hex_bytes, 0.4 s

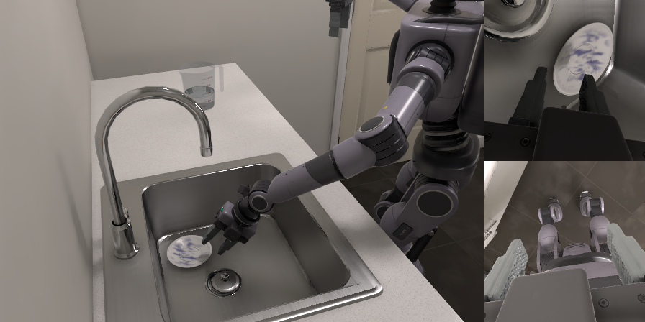R 295 366 1336, 0 100 0, 47 0 88, 94. L -90 757 794, -59 80 10, -79 -60 13, 40. Camera 1549, -1 54 84, 100 3 0

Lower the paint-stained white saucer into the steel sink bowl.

80080080080080080000079D9AD478800800800937
